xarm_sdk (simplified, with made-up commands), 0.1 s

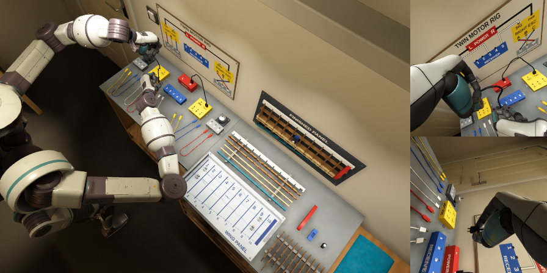R 775 38 154, 78 10 -61, 13 93 33, 2, tips 22 43 153, 24 75 154, 9 54 89. L 782 46 349, 0 0 -100, -100 0 0, 0, tips 24 -49 134, 28 -67 135, 9 -56 79. Base. Camera 286 -821 1421, 30 31 -90, 70 -71 -1
right.set_servo_cartesian([775.3, 38.5, 154.4, 151.8, 45.9, 150.8])
right.set_gripper_position(12)
right.move_thumb(21.5, 42.7, 152.9)
right.move_index(24.0, 75.1, 154.4)
right.move_middle(9.0, 54.4, 89.2)
left.set_servo_cartesian([781.7, 46.1, 349.1, 179.8, -0.2, -89.9])
left.set_gripper_position(0)
left.move_thumb(24.3, -48.8, 133.7)
left.move_index(27.7, -66.7, 135.0)
left.move_middle(9.1, -55.9, 78.8)
base.move(0.0, 0.0, 0.0)

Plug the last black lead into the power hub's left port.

right.set_gripper_position(0)
right.move_thumb(22.6, 52.7, 149.7)
right.move_index(25.5, 65.9, 151.5)
right.move_middle(9.0, 54.4, 86.0)
left.set_servo_cartesian([781.7, 46.1, 349.2, 179.8, -0.2, -89.9])
left.set_gripper_position(4)
left.move_thumb(26.2, -62.6, 126.2)
left.move_index(29.7, -54.3, 128.6)
left.move_middle(9.0, -55.9, 78.7)
base.move(0.0, -0.1, 0.0)
